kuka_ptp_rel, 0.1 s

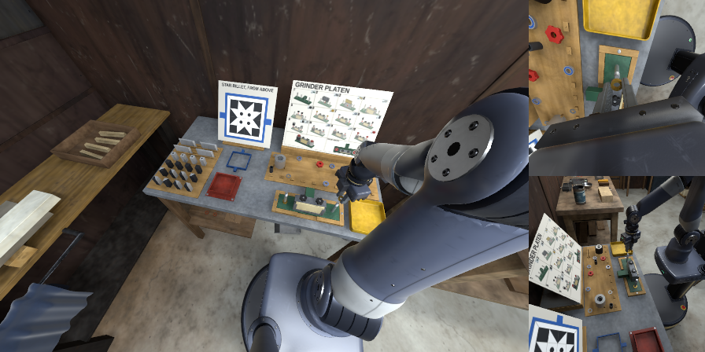R joints 6 18 112 0 50 59, 381 -36 137, 0 0 -100, -91 -42 0, 20. Torso joints 467. Base. Camera 12 170 703, 57 13 -81, 22 -97 0

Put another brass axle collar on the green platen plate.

PTP_REL {A1 0.00, A2 0.71, A3 0.41, A4 0.00, A5 -1.12, A6 0.01}
GRIP(13.9)
